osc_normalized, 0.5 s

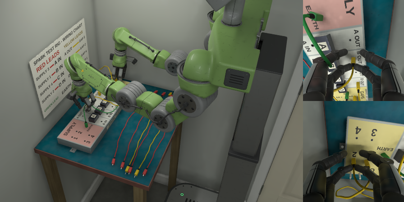R 587 -248 73, 10 2 -100, -15 99 1, 24, tips 18 -20 147, 18 20 147, -18 9 143, -18 -9 143. L 633 24 73, -2 -9 -100, 99 -17 0, 26, tips 18 21 146, 18 -21 147, -18 -9 143, -18 8 142. Base. Camera -68 1014 1092, 27 -72 -64, -93 -36 2

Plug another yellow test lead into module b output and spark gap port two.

[0.001, 0.005, 0.011, 0.000, 0.000, 0.000, 0.99, 0.000, 0.061, -0.020, 0.000, -0.087, -0.032, 0.000, 0.045, 0.032, 0.000, -0.046, 0.034, -0.002, -0.006, 0.001, 0.000, 0.000, 0.000, 1.00, 0.000, -0.073, -0.025, 0.000, 0.114, -0.038, 0.000, -0.035, 0.035, 0.000, 0.032, 0.027, 0.000, 0.000, 0.000]
